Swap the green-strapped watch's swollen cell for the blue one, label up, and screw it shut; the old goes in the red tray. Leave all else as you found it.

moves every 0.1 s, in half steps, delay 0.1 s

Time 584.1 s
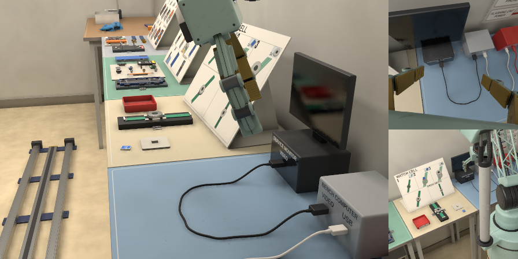C521 R527563430539592494485500401176e455374437

hold
B500497500
B500489500
B500478500
B500467500
B500457500
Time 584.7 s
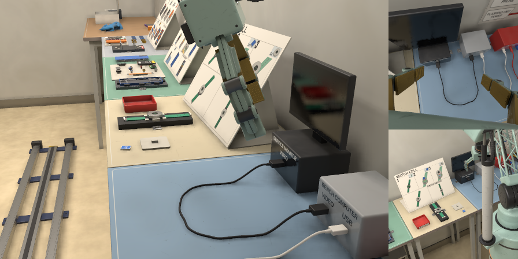C521 R529563424539592494485500401176e456374433

B500448499
B500441499
B500437499
B500435500
B500435500
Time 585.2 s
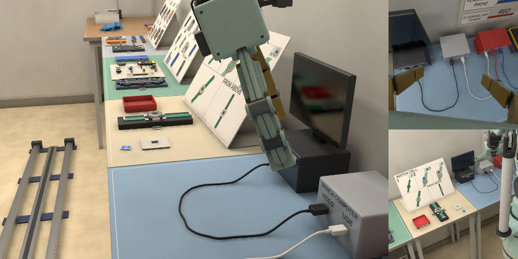C521 R535563396539592494485500401176e461374406

B500436500
B500439500
B500445499
B500453499
B501461500
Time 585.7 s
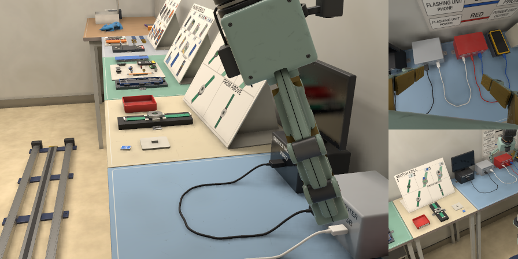C521 R541563363539592495485501401176e469374370

B501470500
B500482500
hold
hold
hold
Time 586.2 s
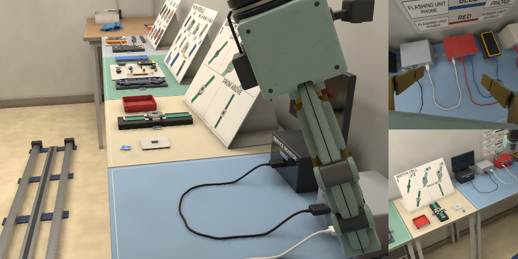C521 R543563355539592495485500401176e471374362

hold
hold
hold
R488502528500494503460
R475506559500488506460
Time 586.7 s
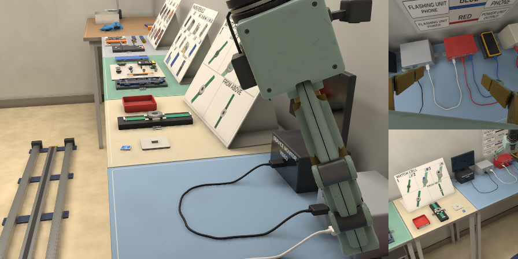C521 R543563355539592494485500401176e471374362

R463508589500482508460
R458510602501480510460
R456510609502476511460
R455510613501474513460
R455510613501474513460
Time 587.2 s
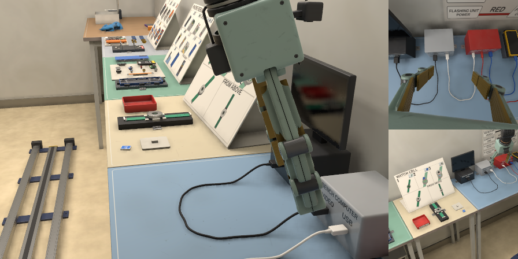C521 R532566381531595500505499400111e469374377

R455508616501474513460
R456506617501472513460
R459504620502472514471
R459502623499472514500
R460500622498472513500
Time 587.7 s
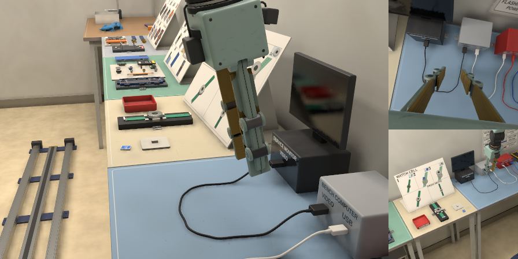C521 R520570409521598506528500404054e468375394

R460498622497470511500
R457500619497472511500
R454504619501486513500
R453508614501490513500
R456508614500482511500
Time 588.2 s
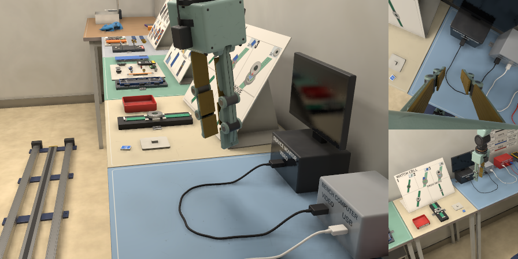C521 R509571438511599505555499416054e463377414

R453508614498478510500
R453510614500476508500
R453510611500476508500
R453512611500474508500
R453510611501472507500
